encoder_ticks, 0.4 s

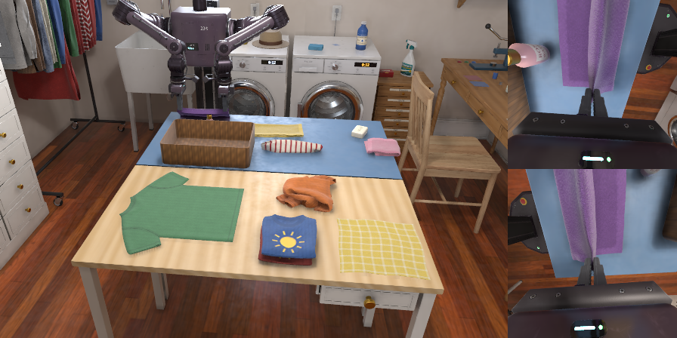R joints 118 15 -122 107 -59 19 88, 433 -41 78, 0 0 -100, 100 3 0, 4. L joints 121 39 -127 117 -65 13 75, 426 176 79, 0 0 -100, -100 -3 0, 4. Torso joints 664. Base. Camera 2287 490 870, -85 -8 -51, -10 100 0
3388,2214,657,3262,1375,2259,3049,4,3419,2496,599,3382,1312,2193,2900,4,664,0,0,2048

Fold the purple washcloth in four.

3358,2179,618,3185,1405,2262,3004,5,3355,2474,611,3304,1313,2172,2869,5,664,0,0,2048
